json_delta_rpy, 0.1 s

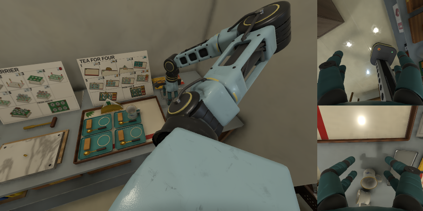R 216 -546 909, 0 0 -100, 63 -78 0, 63, tips 19 -40 131, 19 39 131, -19 40 131, -19 -39 131. L 347 330 1032, 0 0 -100, 22 -98 0, 112, tips 19 66 131, 19 -66 131, -19 -66 131, -19 66 131. Base. Head -67 49. Camera 82 -72 1398, 26 -60 -75, -92 -40 0

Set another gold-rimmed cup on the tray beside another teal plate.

{"right": {"position": {"x": -16.2, "y": -12.4, "z": -3.1}, "rotation": {"roll": 0.2, "pitch": -0.3, "yaw": -0.3}, "grip": 0.57}}
